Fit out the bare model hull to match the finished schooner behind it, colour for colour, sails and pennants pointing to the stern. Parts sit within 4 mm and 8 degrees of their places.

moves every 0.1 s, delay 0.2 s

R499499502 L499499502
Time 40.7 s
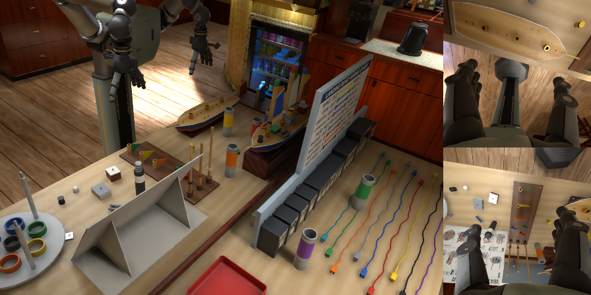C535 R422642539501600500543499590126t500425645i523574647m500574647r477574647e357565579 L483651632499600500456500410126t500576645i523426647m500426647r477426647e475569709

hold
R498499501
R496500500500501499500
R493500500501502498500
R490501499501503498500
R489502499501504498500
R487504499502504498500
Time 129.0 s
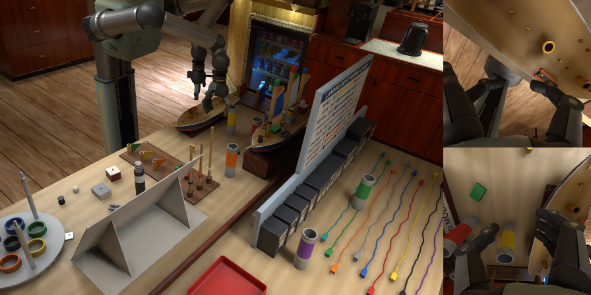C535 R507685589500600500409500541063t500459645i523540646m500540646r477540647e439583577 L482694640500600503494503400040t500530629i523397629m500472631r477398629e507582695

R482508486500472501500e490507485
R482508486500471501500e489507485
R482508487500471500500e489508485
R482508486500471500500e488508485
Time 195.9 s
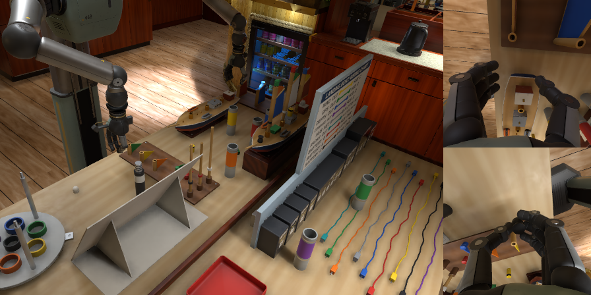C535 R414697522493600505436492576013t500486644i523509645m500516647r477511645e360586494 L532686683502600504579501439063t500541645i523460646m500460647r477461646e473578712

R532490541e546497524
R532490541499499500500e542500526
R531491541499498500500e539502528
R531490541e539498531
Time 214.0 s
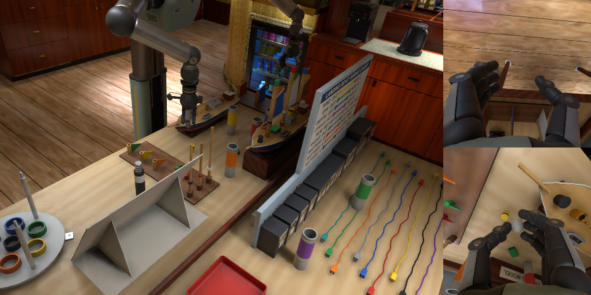C535 R479692575499600500495500600018t500482645i523511646m500518647r477512646e418582551 L616686744502600504579501439063t500541645i523460646m500460647r477461646e557579773

R524494547501483501500t500504499m500494498r500499500
R523494548500483502500i500499500
R524494548500483501500i500499499
R524494548500483501500e553499522
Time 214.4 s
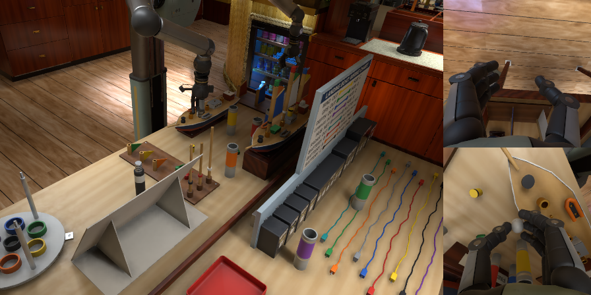C535 R489690596497600500470499595018t500482645i523511646m500518647r477512646e439582553 L616686744502600504579501439063t500541645i523460646m500460647r477461646e557579774

R523494548500482501500m500495499e553498527
R523493547500482501500t500503499e551497531
R523494547500483501500
R523494547500483501500
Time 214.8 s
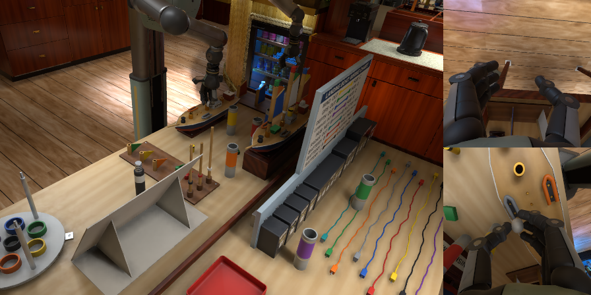C535 R500687617495600499445499584018t500482645i523510646m500518647r477512646e462582563 L616686744502600504579501439063t500541645i523460646m500460647r477461646e557579774

R524493547500483501500i500501501r500501500e545490543
R523494547499483501500e544485547
R523494547499483500500t500502499m500495498e537489548
R522495548500483500500
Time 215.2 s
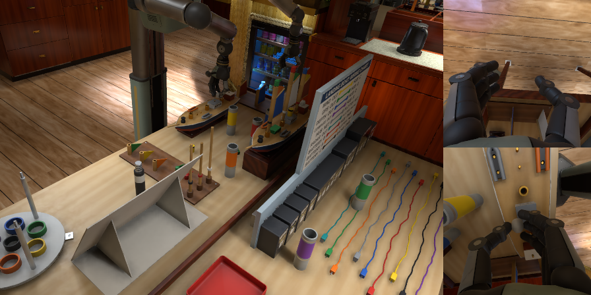C535 R509685635494600497428498569018t500482645i523510646m500518647r477512646e482580580 L616686744502600504579501439063t500541645i523460646m500460647r477461646e557579774

R522495545500483500500e526492550
R519501539499486501500t500504499r500499500e523489550
R514508528499490500500t500506498i500498499m500494498
R507511517500494499500t500507498r500498499
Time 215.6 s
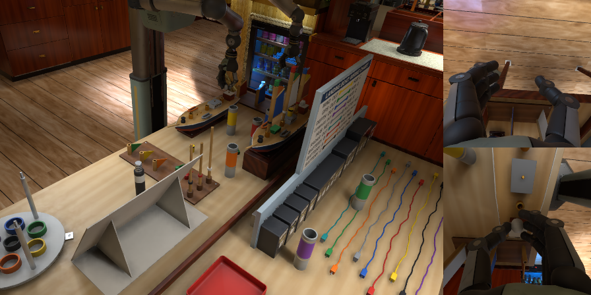C535 R520683658494600494411498546018t500481645i523511646m500517647r477512646e496576602 L616686744502600504579501439063t500541645i523460646m500460647r477461646e557579774

R502506506
R499501500t500505499
Rt500504499
Rm500494498r500501500
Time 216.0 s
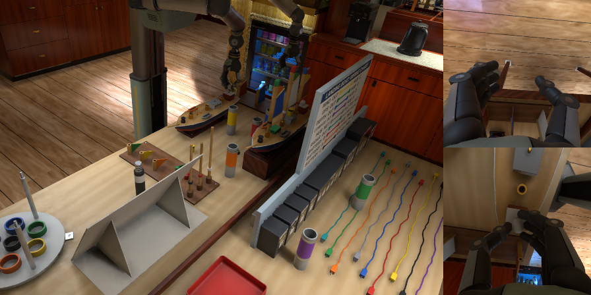C535 R524687665495600493408498539017t500483645i523510646m500518647r477511646e500576613 L616686744502600504579501439063t500541645i523460646m500460647r477461646e557579774

Rt500503499i500501501
Rr500501501
R498499499t500502499i500501500
Rm500495499
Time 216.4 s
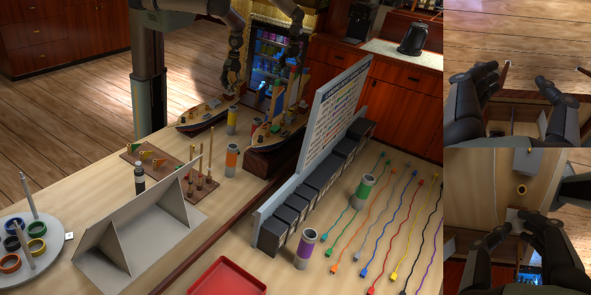C535 R523687665495600493408498539018t500483645i523510646m500518647r477511645e500576613 L616686744502600504579501439063t500541645i523460646m500460647r477461646e557579774

Rr500501500
hold
Rt500504499m500494498r500500499
R499500500500500501500t500505499i500499500r500499500
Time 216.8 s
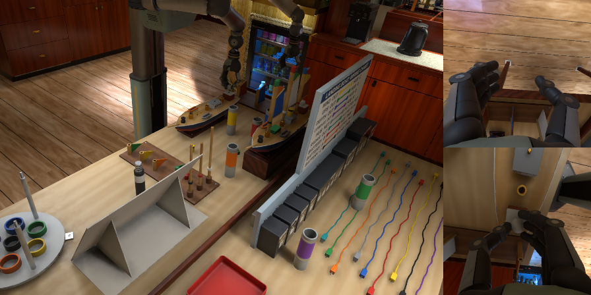C535 R523687664495600493408498539018t500482645i523511646m500518647r477512646e500576612 L616686744502600504579501439063t500541645i523460646m500460647r477461646e557579774

R499502500501500501500t500505498m500493498
R500504499502499500500t500506498r500499500
R500506499502500500500t500504498m500494498
R499506499502500500500t500503499
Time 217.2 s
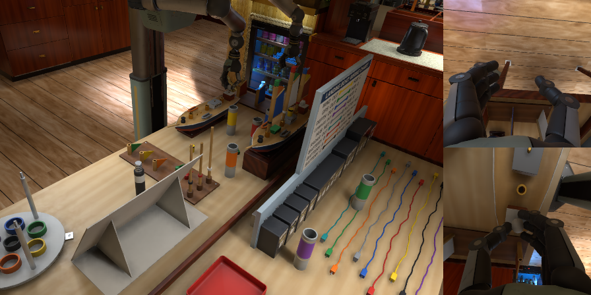C535 R524687665494600494408497539018t500483645i523510646m500518647r477512646e500577613 L616686744502600504579501439063t500541645i523460646m500460647r477461646e557579774

R499505500t500502499i500501500m500495498r500501500
R499504500
R498504500t500503499m500494498
R498505500t500506499i500499500m500493498r500499500
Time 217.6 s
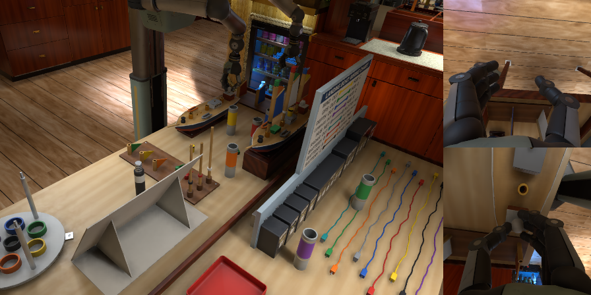C535 R524690665494600496408496539018t500482645i523510646m500518647r477511646e500579611 L616686744502600504579501439063t500541645i523460646m500460647r477461646e557579774

R498505500t500508497i500498499m500492497r500497499
R499504500
R499502500t500506498i500499500m500493498r500499500
Rt500504499
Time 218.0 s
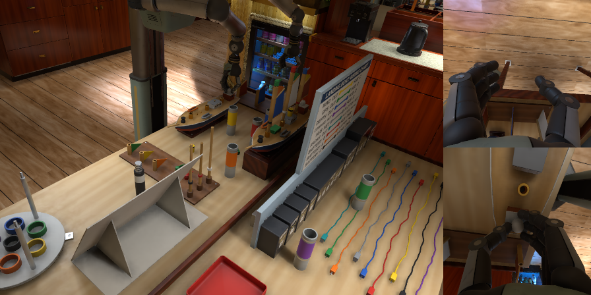C535 R524692664494600496408496539017t500483645i523509645m500518647r477511645e500580612 L616686744502600504579501439063t500541645i523460646m500460647r477461646e557579774

R498501500t500505498m500491497
Rt500504499m500492498
Rt500503499m500494499
Rt500501500m500498500
Rt500499500m500501500
Ri500501500r500501500
Rt500498500i500502500r500502500
Rm500501499
Rt500496501i500504500m500503500r500504500
Rt500491501i500509501m500507500r500509501
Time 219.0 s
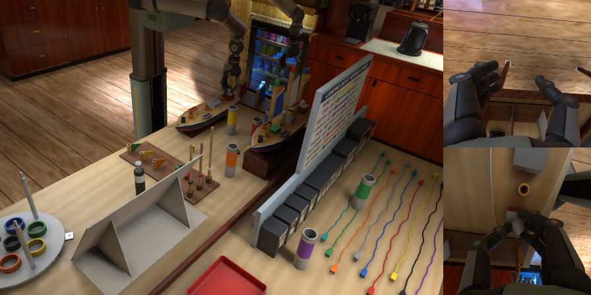C535 R524693664494600496408496539019t500483644i523510646m500520647r477511646e500581612 L616686744502600504579501439063t500541645i523460646m500460647r477461646e557579774

Rt500486501i500514501m500509500r500513501
Rt500482501i500514501m500508500r500514501
Rt500482500i500510500m500504499r500513500
Rt500489500m500501500r500508500
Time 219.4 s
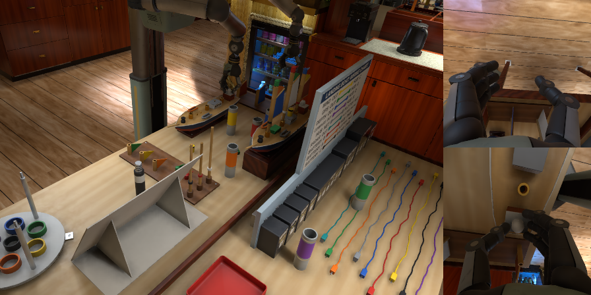C535 R524693665494600496408496539032t500477644i523520646m500527647r477520646e500581612 L616686744502600504579501439063t500541645i523460646m500460647r477461646e557579774

Rt500500501m500498500r500503500
R498492500t500505500r500499500
R498485500i500501500
R498481500t500504500r500499500
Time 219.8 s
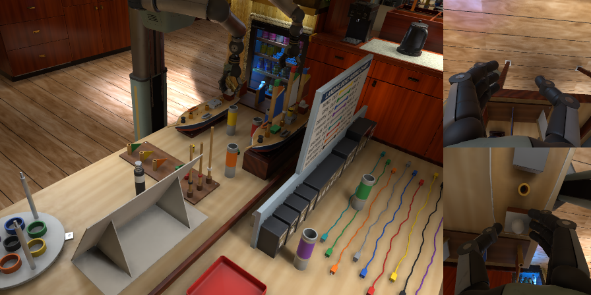C535 R524693665494600496408496539046t500465645i523527646m500529647r477529646e500581612 L616686744502600504579501439063t500541645i523460646m500460647r477461646e557579774

R498482499
R499488499
hold
hold
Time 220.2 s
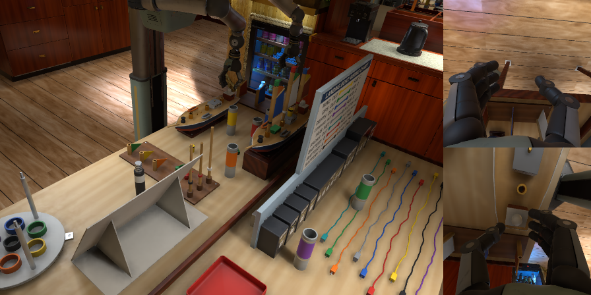C535 R524685664494600496408496539040t500470645i523528646m500528647r477528646e499577610 L616686744502600504579501439063t500541645i523460646m500460647r477461646e557579774

hold
R493492489500503500500
R488487476500506499500
R483493462500510499500
R479502454501513499500e479498460
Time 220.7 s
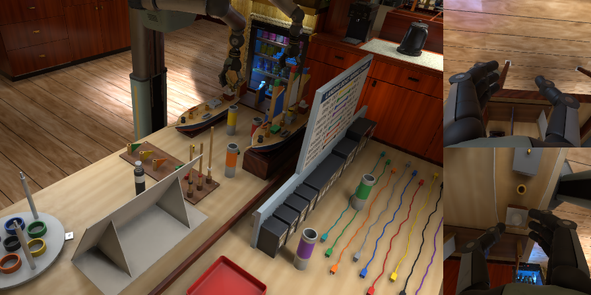C535 R523684663494600496409496540040t500470645i523528646m500528647r477528646e499575608 L616686744502600504579501439063t500541645i523460646m500460647r477461646e557579774

R477507450501514499500
R477507450500514499500
R477508451500515500500
R477508452500515500500
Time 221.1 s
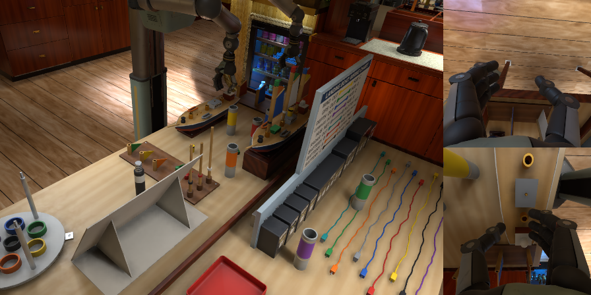C535 R516684644495600498417497556040t500470645i523528646m500528647r477528646e489573590 L616686744502600504579501439063t500541645i523460646m500460647r477461646e557579774

R477508452500514499500
R477508451500514499500e461500466
R477509450500514499500e460500470
R478508451500514499500e459501473
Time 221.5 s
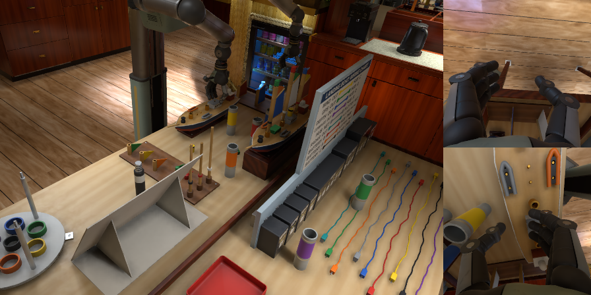C535 R507687623496600499432498573040t500470645i523528646m500528647r477528646e474575572 L616686744502600504579501439063t500541645i523460646m500460647r477461646e557579774

R478508452500514499500e454508474
R478509451500515499500e451513476
R476509450500515499500
R477508451499514499500
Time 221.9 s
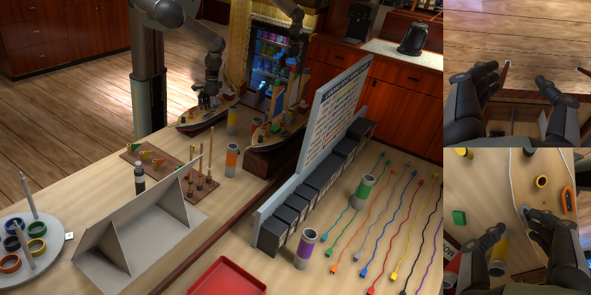C535 R498691601497600500449498586040t500470645i523528646m500528647r477528646e455576560 L616686744502600504579501439063t500541645i523460646m500460647r477461646e557578773

R478511452499514499500e458513490
R478514453500514499500
R479519456500514499500
R482524461499513499500
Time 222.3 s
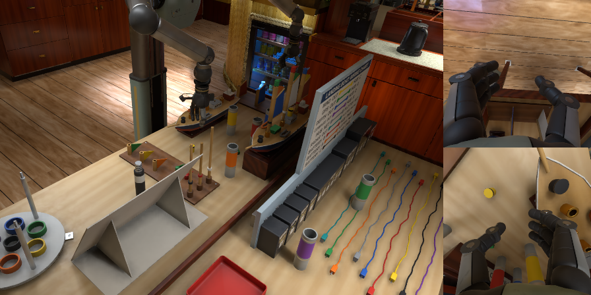C535 R490695582498600500466499594040t500470645i523528646m500528647r477528646e434581552 L616686744502600504579501439063t500541645i523460646m500460647r477461646e557579774

R488526473499509499500
R493524486499504499500
R497515495
hold
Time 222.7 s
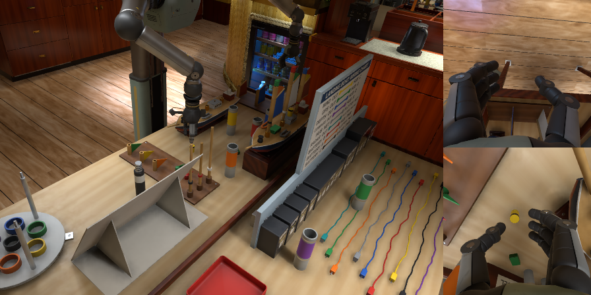C535 R481706563500600501487499599040t500470645i523528646m500528647r477528646e425587551 L615686744502600504579501439063t500541645i523460646m500460647r477461646e557579774

R499499501500500500500
hold
R500501501
R504508502
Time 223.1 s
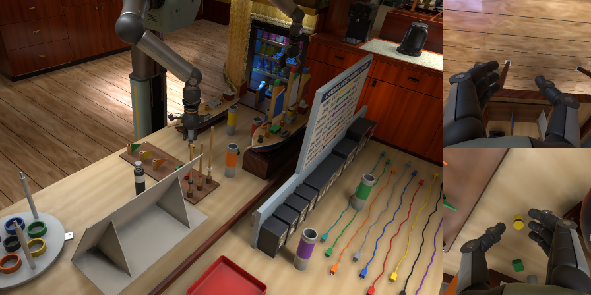C535 R481710561500600500488500599040t500470645i523528646m500528647r477528646e425588551 L616686744502600504579501439063t500541645i523460646m500460647r477461646e557579774

R506516504
R504518503
R501515501
R499508500
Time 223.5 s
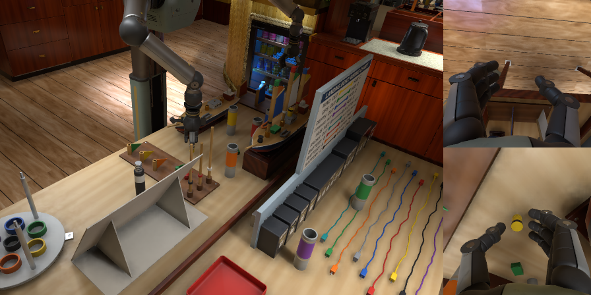C535 R483715562500600500488500599040t500470645i523528646m500528647r477528646e428591552 L616686744502600504579501439063t500541645i523460646m500460647r477461646e557579774

hold
R499500501
hold
hold
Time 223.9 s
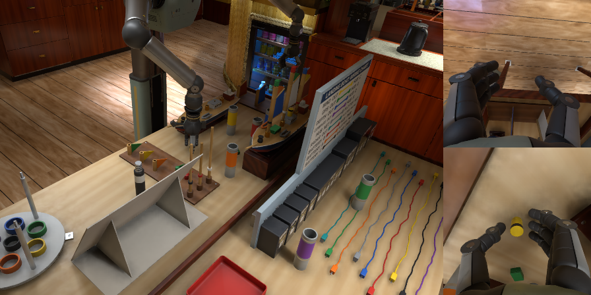C535 R483718562500600500488500599040t500470645i523528646m500528647r477528646e430593553 L616686744502600504579501439063t500541645i523460646m500460647r477461646e557579774

hold
hold
R500499500
Re505497500
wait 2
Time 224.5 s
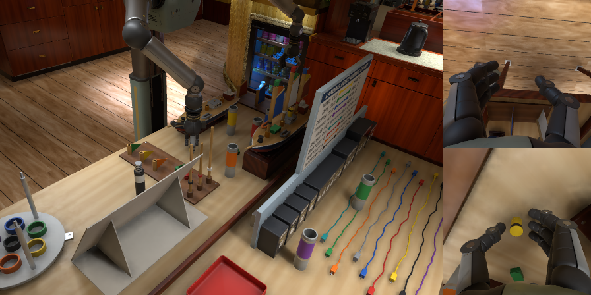C535 R483718562500600500488500599040t500470645i523528646m500528647r477528646e430593553 L616686744502600504579501439063t500541645i523460646m500460647r477461646e557579774

hold
Rt500503500i500498500m500498500r500497500
R498500499t500503499i500499500r500499500
Rt500501500
Rt500504500i500496500m500496500r500497500
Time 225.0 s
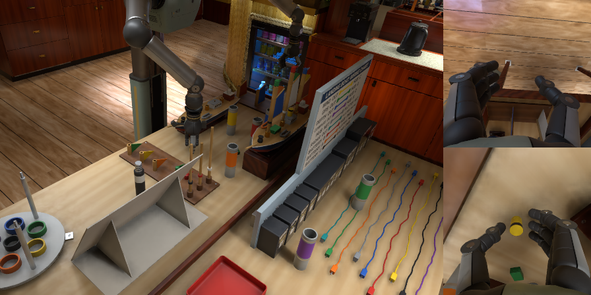C535 R483718562500600500488500599040t500470645i523528646m500528647r477528646e431592553 L616686744502600504579501439063t500541645i523460646m500460647r477461646e557579774

Rt500506500i500493500m500493500r500493500
Rt500510500i500490500m500490500r500490500
Rt500507500i500490500m500495500r500490500
Ri500495500m500495500r500495500
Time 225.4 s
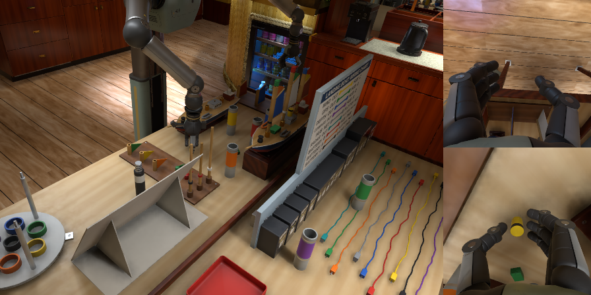C535 R483718562500600500488500599031t500474645i523524646m500523647r477524646e431593553 L616686744502600504579501439063t500541645i523460646m500460647r477461646e557579774

Rt500504500i500496500m500496500r500496500
Rt500502499i500501500m500498499r500501500
Rt500505498i500499499m500497498r500499499
Rt500507497i500498499m500495498r500498499
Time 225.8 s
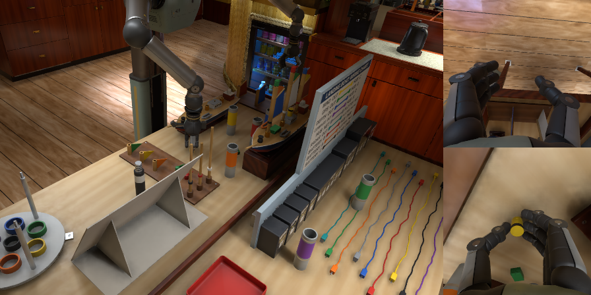C535 R483718562500600500488500599019t500480645i523516646m500518647r477516646e431593553 L616686744502600504579501439063t500541645i523460646m500460647r477461646e557579774

hold
R499499500t500507498i500498499m500493498
R499494500t500506499r500498500
R499488500i500499500m500492498
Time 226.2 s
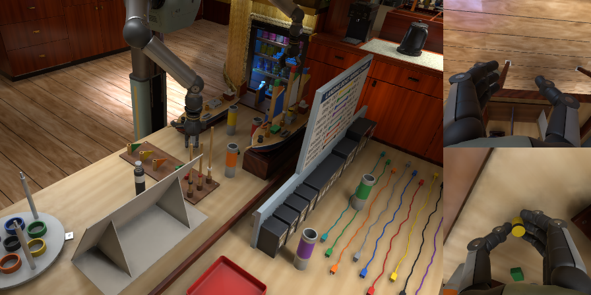C535 R483718562500600500488500599018t500483644i523514646m500518647r477514646e431593553 L616686744502600504579501439063t500541645i523460646m500460647r477461646e557579774

R499485500i500499500
R499486501m500491497
R499490501t500506498i500498500m500490497r500499500
hold
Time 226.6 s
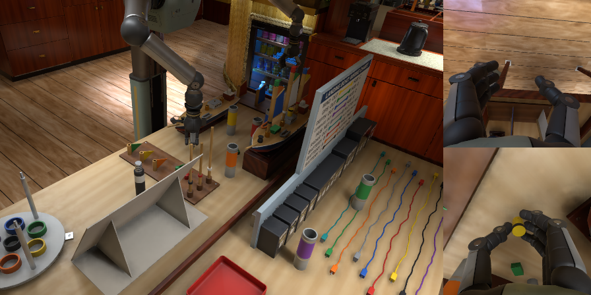C535 R483714562500600500488500599017t500484644i523513645m500519647r477513646e429591552 L616686744502600504579501439063t500541645i523460646m500460647r477461646e557579774

hold
R500500500
R500498501e505497501 Le502497494
R501488508500497500500e503491500
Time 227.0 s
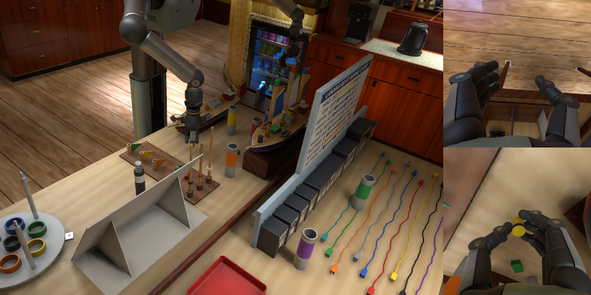C535 R483712562500600500488500599017t500484644i523511645m500519647r477512646e428589552 L616686744502600504579501439063t500541645i523460646m500460647r477461646e557579774

R504479517500492500500
R508476530501487501500
R512477540501484501500
R513480545500482501500
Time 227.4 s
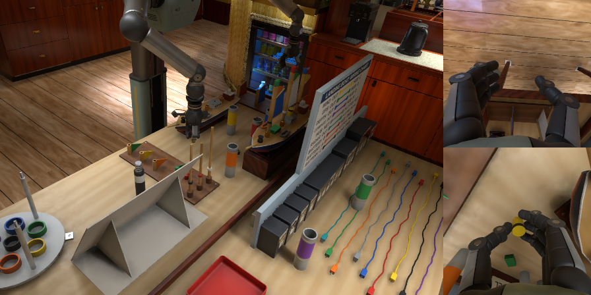C535 R485706567500600500480500598017t500484644i523511645m500519647r477512646e429586552 L615686744502600505579501439063t500541645i523460646m500460647r477461646e557578773

R513481546500482501500
R514481546501482501500e535493509
R514482546501482501500e538491511
R513482547501482502500e542492515
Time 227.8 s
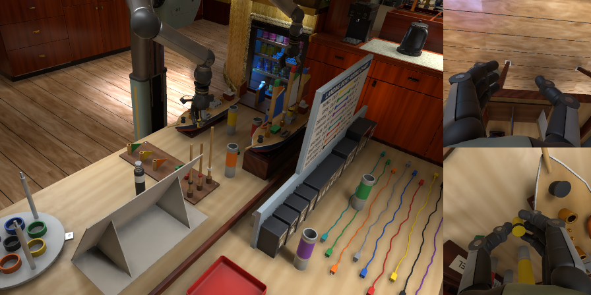C535 R490698585498600500458499591017t500484644i523511645m500519647r477512646e438584553 L616686744502600504579501439063t500541645i523460646m500460647r477461646e557578773

R513482547500482502500e542493517
R513482547500481501500e542492520
R513482547500481501500
R513482547500482501500
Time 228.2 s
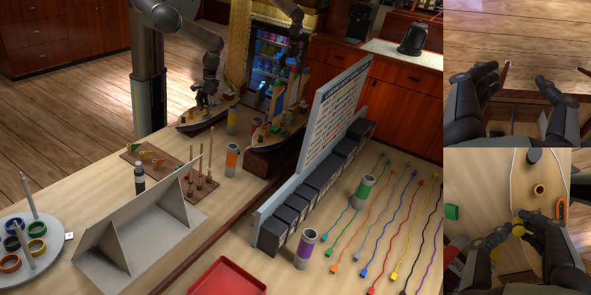C535 R496690605496600500435497576017t500484644i523511645m500519647r477512646e455580559 L616686744502600504579501439063t500541645i523460646m500460647r477461646e557578773

R514485547500482501500
R513492546500482501500
R512500543500484501500
R508511530500490501500
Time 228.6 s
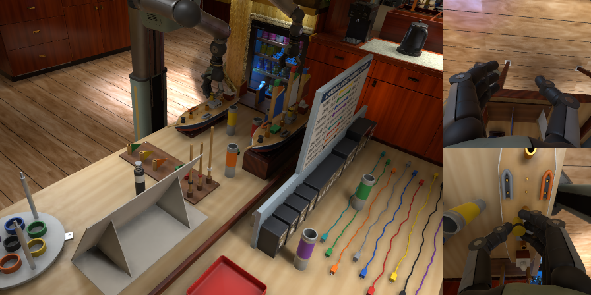C535 R503683629495600498414496551017t500484644i523511645m500519647r477512646e473577571 L616686744502600504579501439063t500541645i523460646m500460647r477461646e557578773

R504517517501496500500
R501512506501499500500
R499504501
hold
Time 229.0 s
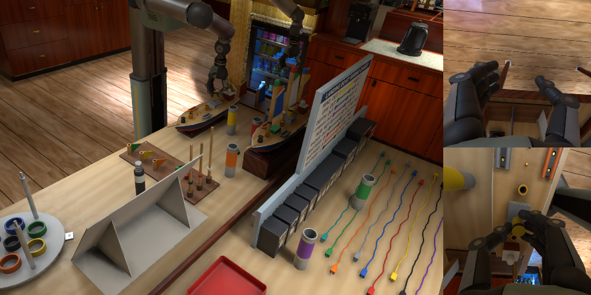C535 R506688640494600498408495540017t500484644i523511645m500519647r477512646e484581582 L616686744502600504579501439063t500541645i523460646m500460647r477461646e557578773

hold
R498501500500499500500
R498503499500499501500
R498504499
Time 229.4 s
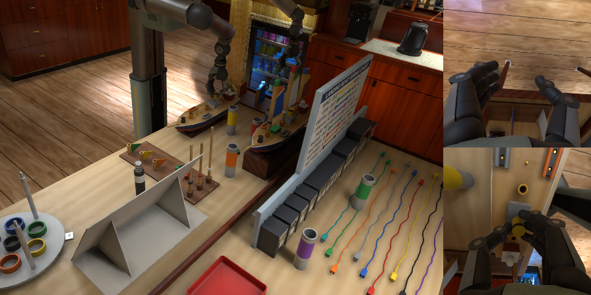C535 R506688640493600498408495540017t500484644i523511645m500519647r477512646e484582583 L616686744502600504579501439063t500541645i523460646m500460647r477461646e557578773

R498504499
R497504499m500489497r500499500
R498504500
R498505500
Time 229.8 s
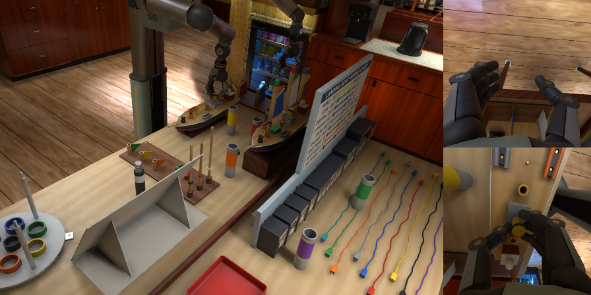C535 R506690640492600498408494539017t500484644i523511645m500519647r477512646e485583583 L616686744502600504579501439063t500541645i523460646m500460647r477461646e557578773

R499505500e503500504
R499505500e503499504
R499504500e502502503
Re500505501
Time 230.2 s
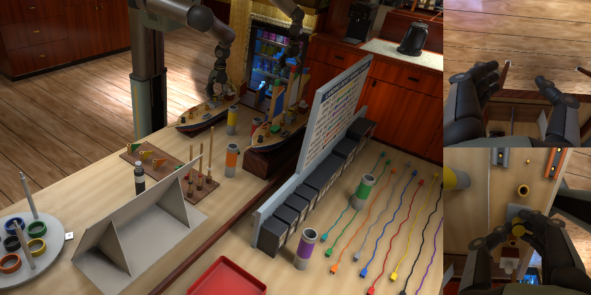C535 R506692640492600498408494539017t500484644i523511645m500518647r477511645e485584584 L616686744502600504579501439063t500541645i523460646m500460647r477461646e557578773

R498501499500500500500
hold
hold
Rt500504499m500491498
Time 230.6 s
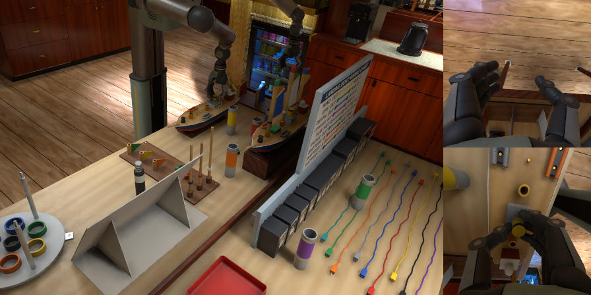C535 R506693640492600498408494539017t500484644i523511645m500518647r477511645e485584584 L616686744502600504579501439063t500541645i523460646m500460647r477461646e557578773

Rt500501500m500497499
Rt500499500m500501500
Ri500501500r500501500
Rt500499500i500502500m500501500r500502500
Rt500499500m500501500
Rt500497500i500504500m500503500r500504500
Rt500493500i500509501m500506500r500509501
